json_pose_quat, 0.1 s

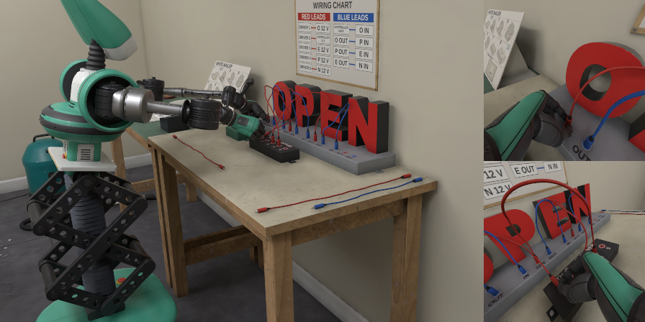R 647 -109 66, 66 39 -64, 49 -87 -2, 0, tips 15 42 124, 17 53 126, 6 44 68, -10 41 61, -21 40 55. L 780 77 61, 59 -36 -72, -53 -85 0, 3, tips 16 -34 124, 16 -59 125, 6 -45 63, -11 -43 56, -22 -42 51. Base. Camera -259 -1800 578, 41 86 -31, 89 -45 -6
{"right": {"position": [0.647, -0.109, 0.066], "rotation": [0.116, -0.877, -0.225, -0.408], "gripper": 0.000, "thumb": [0.015, 0.042, 0.124], "index": [0.017, 0.053, 0.126], "middle": [0.006, 0.044, 0.068], "ring": [-0.010, 0.041, 0.061], "little": [-0.021, 0.040, 0.055]}, "left": {"position": [0.780, 0.077, 0.061], "rotation": [0.100, 0.892, -0.254, 0.360], "gripper": 0.003, "thumb": [0.016, -0.034, 0.124], "index": [0.016, -0.059, 0.125], "middle": [0.006, -0.045, 0.063], "ring": [-0.011, -0.043, 0.056], "little": [-0.022, -0.042, 0.051]}, "base": [0.000, 0.000, 0.000]}

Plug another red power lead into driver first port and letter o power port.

{"right": {"position": [0.647, -0.109, 0.065], "thumb": [0.015, 0.045, 0.123], "index": [0.018, 0.050, 0.125], "middle": [0.006, 0.044, 0.069]}, "left": {"position": [0.780, 0.077, 0.067], "rotation": [0.100, 0.892, -0.252, 0.362], "gripper": 0.004, "thumb": [0.016, -0.033, 0.124], "index": [0.015, -0.061, 0.125], "ring": [-0.011, -0.044, 0.055], "little": [-0.021, -0.041, 0.052]}}
